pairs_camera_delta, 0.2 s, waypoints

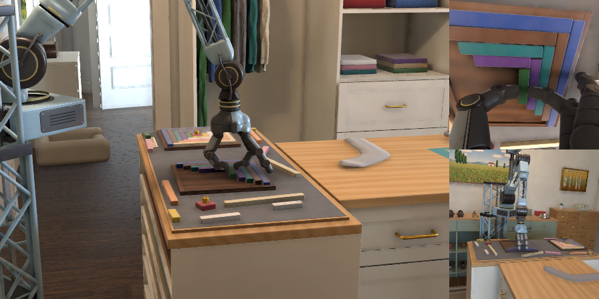R 20 56 1857, 3 96 26, 98 -7 17, 12, tips 0 -20 158, 30 105 171, 0 16 160, -30 106 171. Base. Camera 575, 0 -97 -26

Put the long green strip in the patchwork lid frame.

position x=-8 y=-21 z=+7 rotation rx=+0.0 ry=-4.4 rz=-1.2 grip=+3 thumb thumb_x=+0 thumb_y=-3 thumb_z=+0 index index_x=+0 index_y=+4 index_z=-2 middle middle_x=+0 middle_y=+3 middle_z=+0 ring ring_x=+0 ring_y=+4 ring_z=-2 | base forward=+0 left=+0 turn_left=+0.0
